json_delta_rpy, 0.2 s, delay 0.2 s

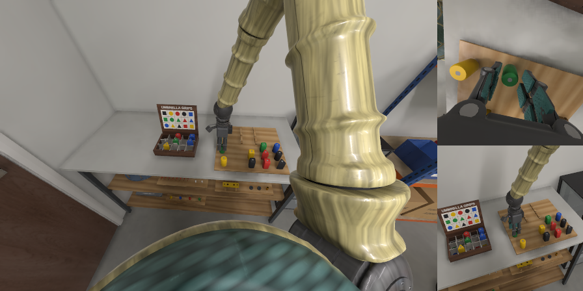R 644 -286 75, 0 0 -100, 88 -47 0, 43. Base. Head -24 46. Camera 124 -33 661, 64 -28 -72, -41 -91 0

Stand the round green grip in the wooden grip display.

{"arm": {"position": {"x": 1.0, "y": 0.5, "z": 0.1}, "rotation": {"roll": -0.4, "pitch": 0.3, "yaw": 0.0}, "grip": 0.03}}
